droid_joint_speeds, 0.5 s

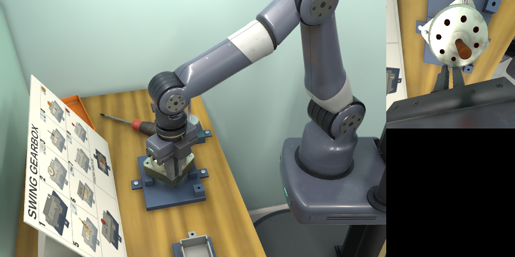R joints -24 29 82 0 69 71, 473 182 84, -1 0 -100, -74 -68 1, 11. Torso joints 419. Base. Camera 417 885 791, 1 -77 -63, -100 0 -1

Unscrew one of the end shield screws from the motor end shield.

[0.00, 0.02, -0.02, -0.01, 0.00, 1.52, 0.88, 0.000, 0.000, 0.000, 0.000]
